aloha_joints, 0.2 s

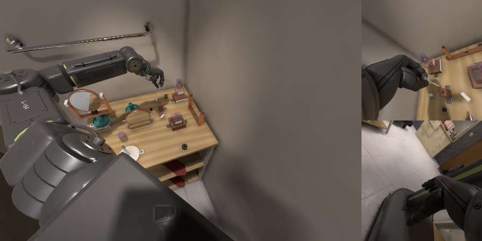R joints -35 42 -33 96 -126 68 36, -6 -239 553, -3 13 -99, -93 35 7, 81, tips 13 -10 103, 18 89 104, 3 90 105, -11 90 102, -24 88 86. L joints 23 88 -26 106 74 -48 16, 498 449 960, 7 4 -100, -99 8 -6, 5, tips 13 -30 105, 20 -48 106, 5 -48 105, -8 -35 50, -18 -34 45. Torso joints 698. Base. Head 35 51. Camera 113 45 1362, 51 36 -78, 57 -82 0
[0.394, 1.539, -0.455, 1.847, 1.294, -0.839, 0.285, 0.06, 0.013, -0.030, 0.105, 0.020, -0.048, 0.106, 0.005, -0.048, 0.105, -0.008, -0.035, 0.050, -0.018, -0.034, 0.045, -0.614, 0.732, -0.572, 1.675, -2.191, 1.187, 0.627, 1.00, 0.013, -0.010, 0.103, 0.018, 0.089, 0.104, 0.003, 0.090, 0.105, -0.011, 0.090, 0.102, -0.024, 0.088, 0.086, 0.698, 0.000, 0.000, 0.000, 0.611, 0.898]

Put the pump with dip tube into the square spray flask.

[0.405, 1.547, -0.435, 2.054, 1.147, -0.904, 0.524, 0.00, 0.014, -0.039, 0.102, 0.019, -0.043, 0.104, 0.005, -0.043, 0.103, -0.008, -0.036, 0.048, -0.018, -0.034, 0.044, -0.614, 0.732, -0.572, 1.677, -2.191, 1.188, 0.628, 1.00, 0.013, -0.010, 0.103, 0.018, 0.089, 0.104, 0.003, 0.090, 0.105, -0.011, 0.090, 0.102, -0.024, 0.088, 0.086, 0.698, 0.000, 0.000, -0.001, 0.609, 0.898]
